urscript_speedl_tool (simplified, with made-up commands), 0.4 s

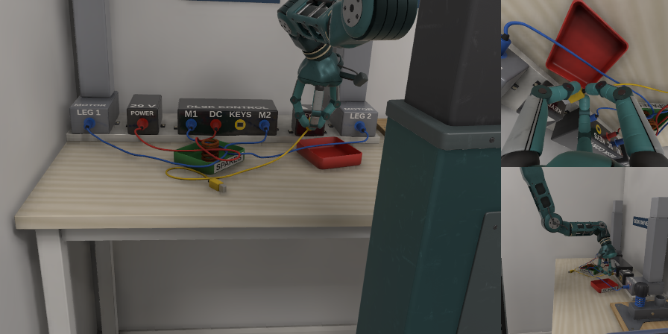R 149 335 1087, -5 100 7, -90 -1 -44, 12, tips 0 -16 151, 9 5 149, -14 8 152. Base. Camera 1189, 2 38 93, 100 -4 0

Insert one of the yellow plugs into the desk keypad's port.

speedl(in_tool([-0.009, -0.035, 0.045, 0.14, 0.29, -0.35]), a=5)
rq_move(255)
set_thumb([0.000, 0.000, 0.000])
set_index([0.000, 0.000, 0.000])
set_middle([0.000, 0.000, 0.000])
set_base([0.000, 0.000, 0.000])
